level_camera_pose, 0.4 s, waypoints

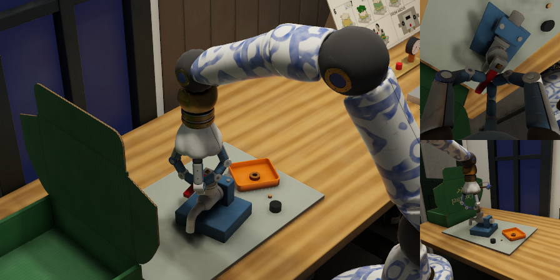R -27 823 1070, 1 100 0, 84 -1 -55, 11, tips 0 -17 132, 9 8 129, -8 8 130. Base. Camera 957, -1 56 83, 100 1 0
R493706517501600500584499445011t500500500i500500500m500500500 B500500500

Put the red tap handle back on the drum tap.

R493706518501600499583499445013t500498500i500500499m498501500
